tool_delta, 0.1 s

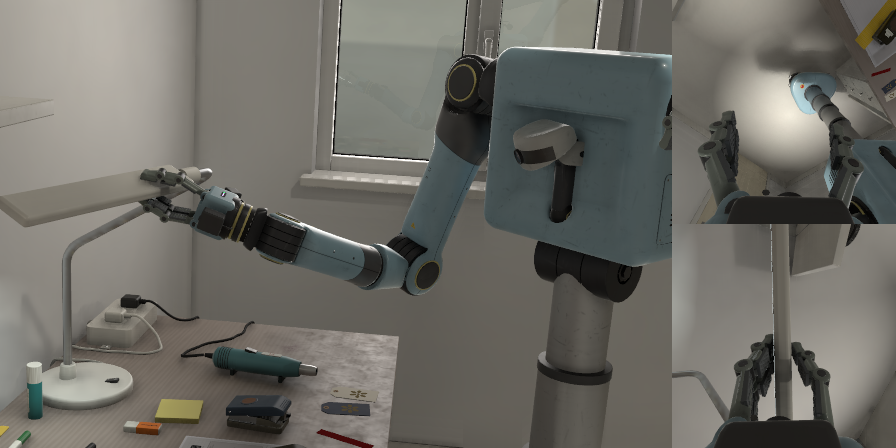R -287 270 1369, -94 -33 0, 33 -93 -19, 19. L 431 127 966, 0 100 0, -63 0 78, 104. Camera 703, 1 23 97, 100 -5 0

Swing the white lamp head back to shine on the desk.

R499501501515500509490 L500500500
